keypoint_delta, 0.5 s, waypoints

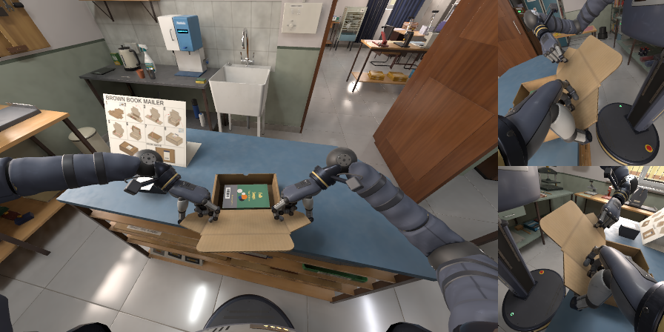R 122 461 218, -11 87 -47, -99 -10 4, 30, tips 16 16 107, 16 77 107, 6 44 74, -10 40 66, -22 39 60. L -138 460 212, 13 87 -47, -99 10 -7, 30, tips 16 -16 107, 16 -78 107, 6 -44 75, -10 -40 67, -22 -39 60. Base. Head 0 46. Camera 589, 0 72 70, 100 0 0

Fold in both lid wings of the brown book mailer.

R438486522592471506596505486t500500500i500501501m500500500r500500500l501500499 L562486529412472501400504483t499499500i500500500m500500499r500500500l500500500 B500500500
